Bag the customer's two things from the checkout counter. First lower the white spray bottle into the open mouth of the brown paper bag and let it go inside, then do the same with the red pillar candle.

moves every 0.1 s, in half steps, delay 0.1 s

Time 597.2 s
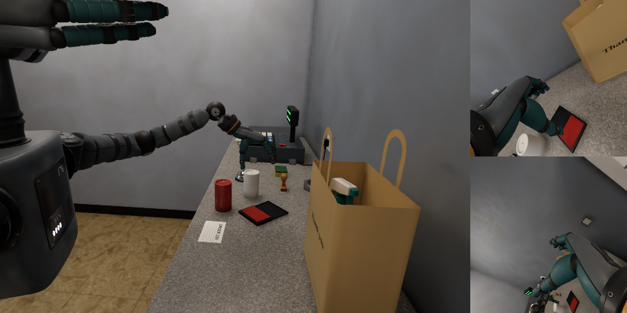C517 R469479322531484594595504469096t515488623i521606624m504606625r487607622l472604602e436531237 L516573463517599503402517495087t515504624i521402625m504402626r488402621l472401605e421554455

L427544558513498513500
L427544556511498513500
L429542554511498513500
L436536548511498513500
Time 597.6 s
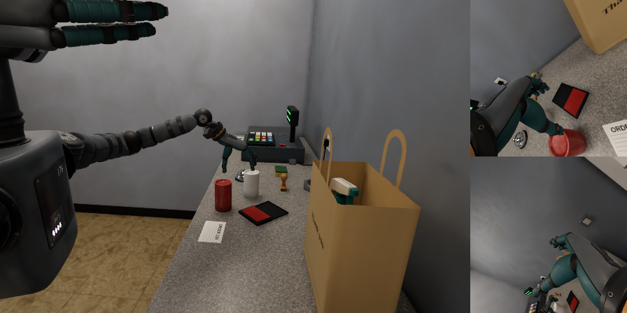C517 R469479322531484594595504469096t515488623i521606624m504606625r487607622l472604602e436531237 L502582475508599511401509495087t515504624i521402625m504402626r488402621l472401605e411554457

L448528539509498512500
L461520526506498508500
L475514515504500506500
L486506507
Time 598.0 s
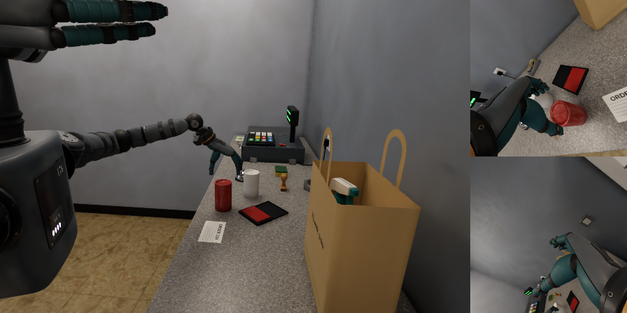C517 R469479323531484594595504469096t515488623i521606624m504606625r487607622l472604602e436531237 L490589485500598518400501494087t515504624i521402625m504402626r488402621l472401605e404553459

hold
hold
hold
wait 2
L502500496
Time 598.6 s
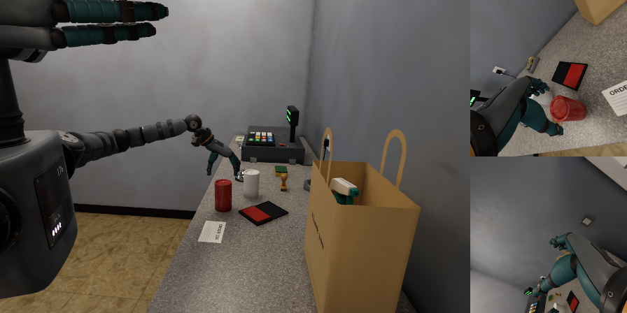C517 R469479323531484594595504469096t515488623i521606624m504606625r487607622l472604602e436531237 L488590486499598518400500494087t515504624i521402625m504402626r488402621l472401605e403553459

L502500494
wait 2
L498498498
hold
L498504498t500498500i500501500r500501500l500502501
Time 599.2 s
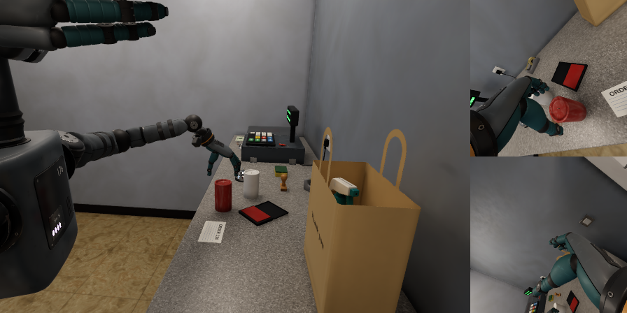C517 R469479323531484594595504469096t515488623i521606624m504606625r487607622l472604602e436531237 L489590485499598519400500494087t515504624i521402625m504402626r488402621l472401605e403553459

L498512498t500488502i500506501m500503500
L496524498t500497500i500501500m500500499
L496536500t500489501i500506501m500504500
L496538502t500505499i500498499m500501500
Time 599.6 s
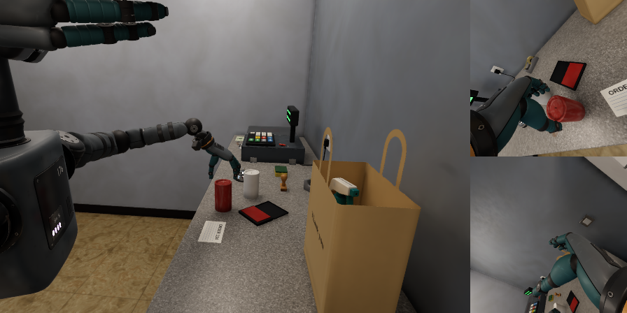C517 R469479323531484594595504469096t515488623i521606624m504606625r487607622l472604602e436531237 L489595486499598518400500494077t515497625i521406626m504403625r488403621l472403606e402554459

L498534502
L498528502t500502499i500501499m500505500r500506500l500504502
L498520500t500499499i500505500
L498512498t500497500i500506500m500505500r500506500l500504502
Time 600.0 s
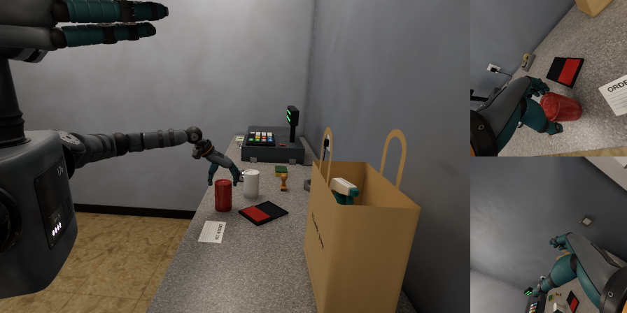C517 R469479323531484594595504469096t515488623i521606624m504606625r487607622l472604602e436531237 L488601486498598518400500494077t515499625i521407625m504407625r488406621l472405607e402556458

Lt500496500i500506500m500505500r500506500l500504501
Lt500495500i500505500m500505500r500505500l500504501
Li500505500m500505500r500505500l500505500
Lt500496500i501500500m500499500r500505500l500502500
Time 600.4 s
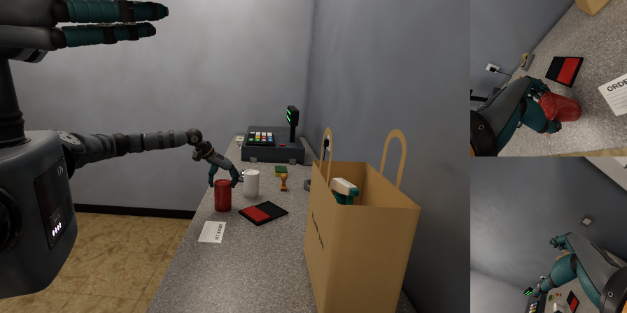C517 R469479323531484594595504469096t515488623i521606624m504606625r487607622l472604602e436531237 L489602486499598518400500494066t515494625i521414625m504413625r488413621l473414610e402556458

Lt500496500i500498500r500505500l499499499
Lt500491500i500506500m500503500r500504500l499501498
Lt501480498i500512499m500507499
Lt501471496i500517499m500510499
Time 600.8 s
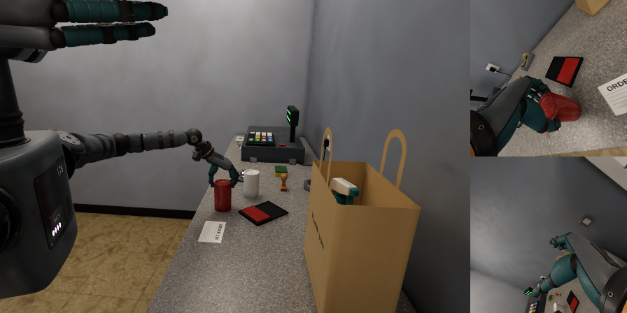C517 R469479323531484594595504469096t515488623i521606624m504606625r487607622l472604602e436531237 L488602486499598518400500494061t515491624i521415625m504414625r488419621l473419610e402556458

Lr500502500
Lt501471495i499518498m500511499r500505500l500502500
L498492498l500503500
L498484498
L500468494r500504499
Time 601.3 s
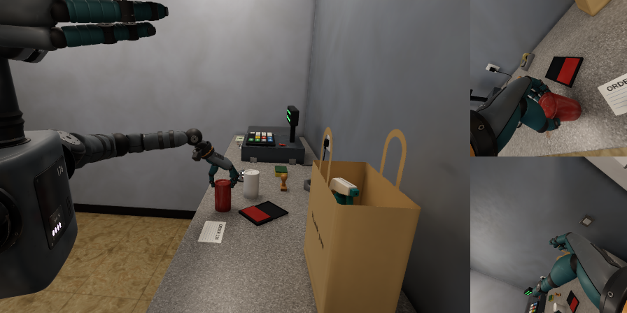C517 R469479323531484594595504469096t515488623i521606624m504606625r487607622l472604602e436531237 L488602486498598518400499494058t515489625i521417625m504415626r488420622l473420609e402556458

L503450488502500498500
L507438476
L512432457500502498500e508484502
L519432439500504496500e512484501
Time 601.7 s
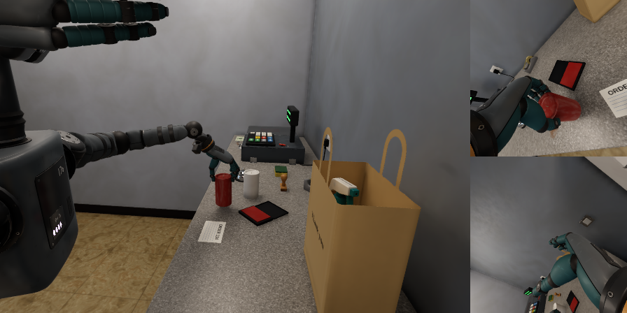C517 R469479323531485594595504469096t515488623i521606624m504606625r487607622l472604602e436531237 L489594484499598519400500494058t516489625i521417625m504416626r488421621l473421609e402554459

L524432427500506494500
L526434418500506494500
L525432414500506496500
L525430414500506496500
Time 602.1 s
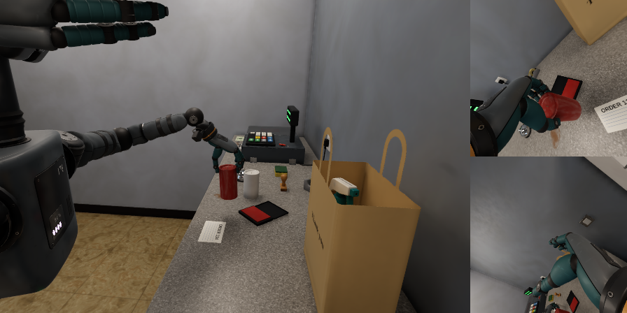C517 R469479323531484594595504469096t515488623i521606624m504606625r487607622l472604602e437531237 L495578467504598519400504498058t516489625i521417625m504416626r488421621l473421609e408552458

L525428416500508494500
L523430417500508492500
L521432417500508494500
L521432415500508494500
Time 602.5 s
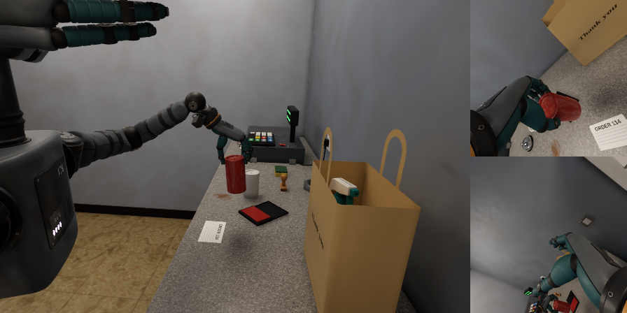C517 R469479323531484594595504469096t515488623i521606624m504606625r487607622l472604602e436531237 L501563449509598518400508504058t516489625i521417625m504416626r488421621l473421609e419549456

L523434415500508494500
L523436413500508494500
Re500500500 L523440413500506494500t499471494e560468471
L523442411500506494500e558466467
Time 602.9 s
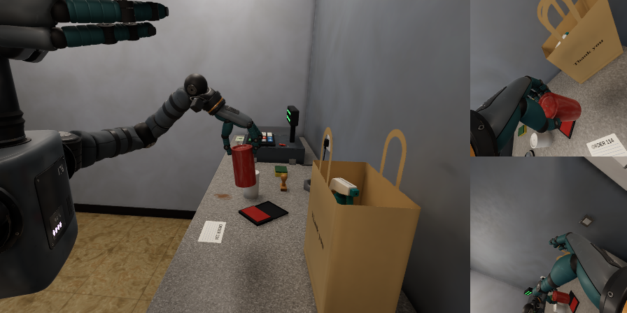C517 R469479322531484594595504469096t515488623i521606624m504606625r487607622l472604602e436531237 L507549430514597517401513510058t516489625i521417625m504416626r488421621l473421609e432544451

L523444409500506494500e562466459
L525446409500508494500e558464455
L527448408500508494500
L527452408500506494500
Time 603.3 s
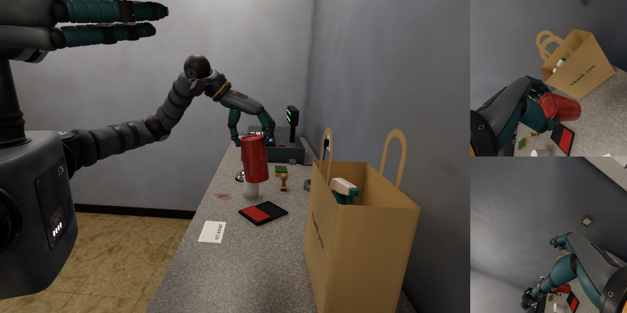C517 R469479322531484594595504469096t515488623i521606624m504606625r487607622l472604602e436531237 L512539412518597517402516514058t515489624i521417625m504416626r487421621l473421609e442538444

L529454406500506494500
L529456406500506494500
L531460406500504494500
L529464414500504494500
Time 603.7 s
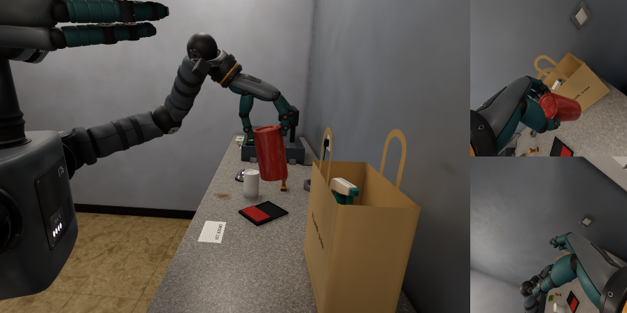C517 R469479322531484594595504469096t515488623i521606624m504606625r487607622l472604602e436531237 L520528389523596515404520519058t515489624i521417625m504416626r487421621l473421609e455527425

L524470429500504496500
L517476447
L510482465500502496500
L503488482
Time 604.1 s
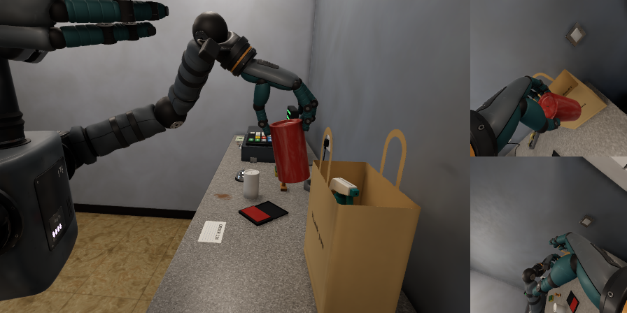C517 R469479322531484594595504469096t515488623i521606624m504606625r487607622l472604602e436531237 L526523375524596515404521521058t515489624i521417625m504416626r487421621l473421609e459523416

hold
hold
hold
hold
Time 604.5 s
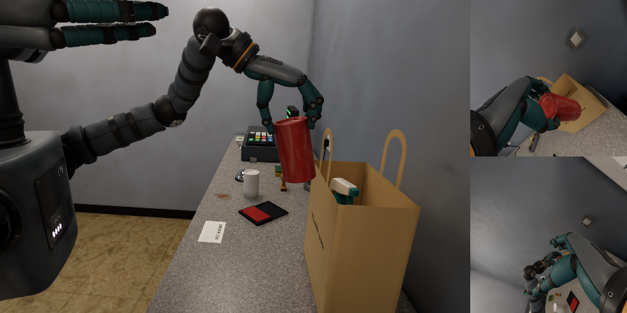C517 R469479322531484594595504469096t515488623i521606624m504606625r487607622l472604602e436531237 L527522372526595515405522521058t515489624i521417625m504416626r487421621l473421609e459522413

hold
hold
L494498504
hold
hold
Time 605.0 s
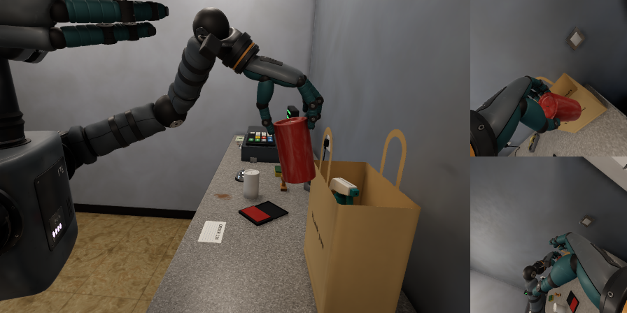C517 R469479322531484594595504469096t515488623i521606624m504606625r487607622l472604602e436531237 L527522373526595515405522521058t515489624i521417625m504416626r487421621l473421609e459522414

hold
hold
L500494496
L506494492
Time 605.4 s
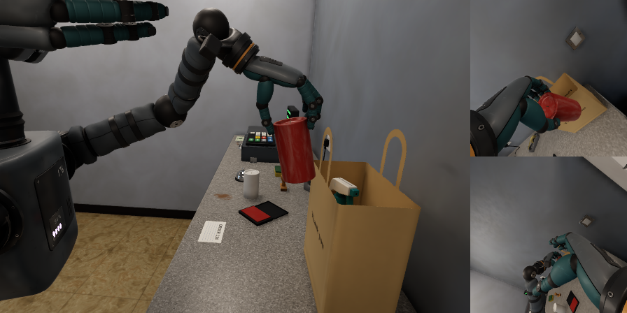C517 R469479322531484594595504469096t515488623i521606624m504606625r487607622l472604602e436531237 L527522373526595515405522521058t515489624i521417625m504416626r487421621l473421609e459522414

L513492487
L521490483500500498500
L529488476500500496500
L535490476500500496500
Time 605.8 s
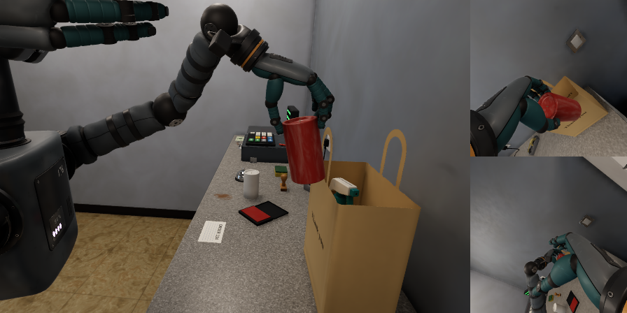C517 R469479322531484594595504469096t515488623i521606624m504606625r487607622l472604602e436531237 L533521368526595515405523521058t515489624i521417625m504416626r487421621l473421609e460520407

L537494480e500480458
L537496484500500496500e498476460
L538498490e496482458
L536502496500500496500e498486456
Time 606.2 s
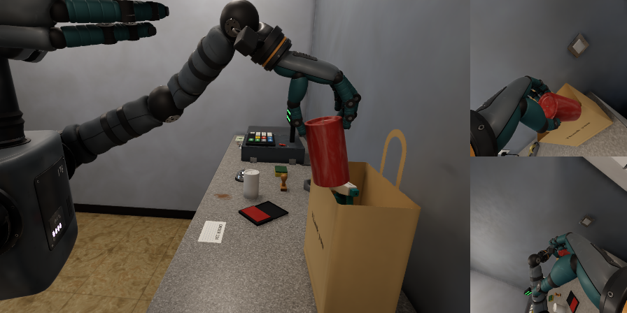C517 R469479322531484594595504469096t515488623i521606624m504606625r487607622l472604602e436530237 L542521364528595515405524521058t515489624i521417625m504416626r487421621l473421609e460515398

L536506502500500496500e498492458
L538512506500500494500e500498458
L547530513500500492500e504508464
L553550519499500490500e510522471
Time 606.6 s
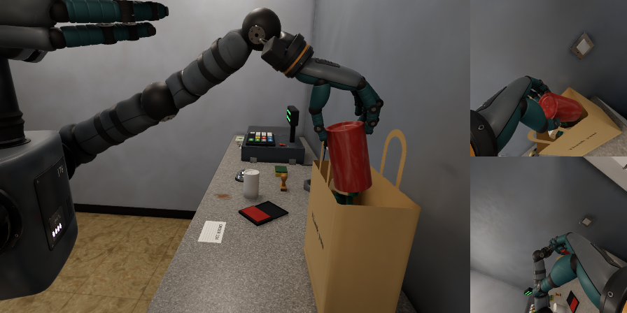C517 R469479322531484594595504469096t515488623i521606624m504606625r487607622l472604602e436530237 L551524364530594515406527521058t515489624i521417625m504416626r487421621l473421609e460514391

L547572519e517538485
L537588512e520548493
L524598507500500502500e518550499
L514598501500500504500e516548495
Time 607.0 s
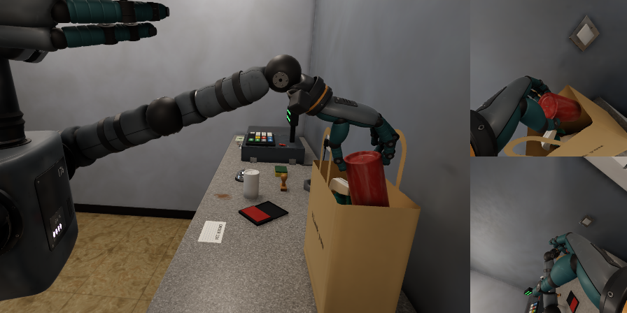C517 R469479322531484594595505469096t515488623i521606624m504606625r487607622l472604602e436530237 L562544367532594515407528521058t515489624i521417625m504416626r487421621l473421609e464524389

L502592500500500508500e512544493
L492586500501500512500e508540492
L482576501501500514500e508532494
L474568501501500518500t502469494i500519498m500512498l500502500e504526492
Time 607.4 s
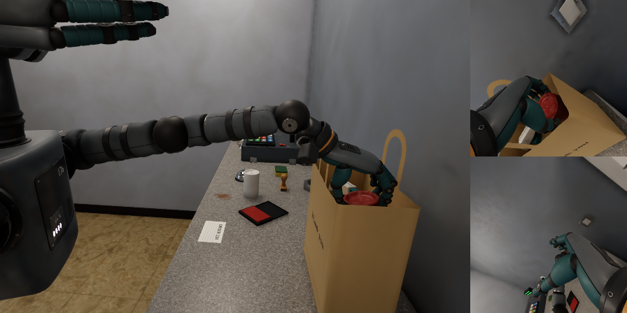C517 R469479322531484594595504469096t515488623i521606624m504606625r487607622l472604602e436531237 L563564367523596515404520521058t515489624i521417625m504416626r487421621l473421609e466533388

L472560502501500518500
L474554501501500514500
L478548501501500510500
L484542503500500508500
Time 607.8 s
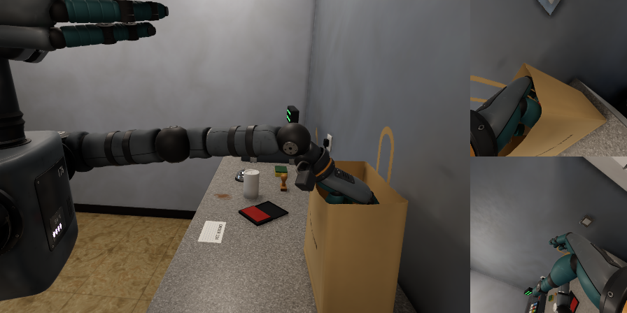C517 R469479322531484594595504469096t515488623i521606624m504606625r487607622l472604602e436530237 L559577367512598516403509522057t515489625i521418626m504416626r488421621l473423609e466538389

L490534503
L492528500
L492520500
L492514502
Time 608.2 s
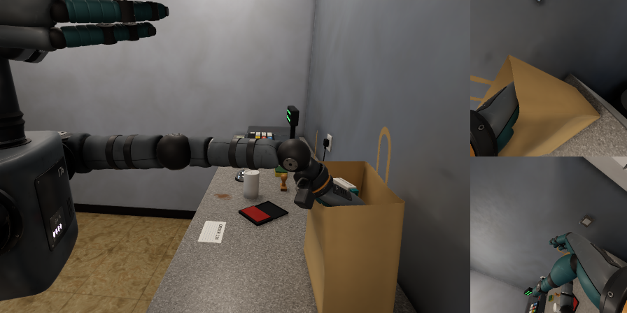C517 R469479322531484594595504469096t515488623i521606624m504606625r487607622l472604602e436530237 L558584367510598516403507522057t516489625i521418626m504416626r488421621l473423609e467541389

L494506502
hold
L492496500
hold
